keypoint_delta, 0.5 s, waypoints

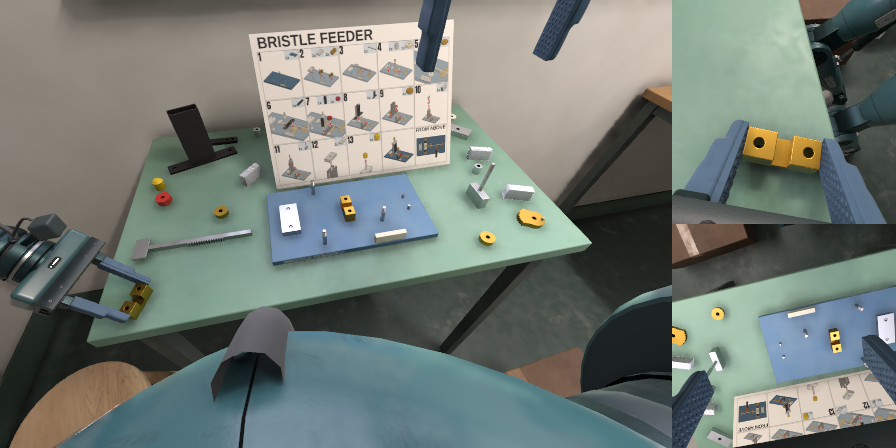R 139 99 289, 0 100 0, -98 0 -21, 110. L -328 432 210, 70 71 -8, -12 1 -99, 52. Base. Head -12 50. Camera 1256, 0 77 64, 100 0 0

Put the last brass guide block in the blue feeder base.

R500500500 L504483502501499510499499490 B500500500
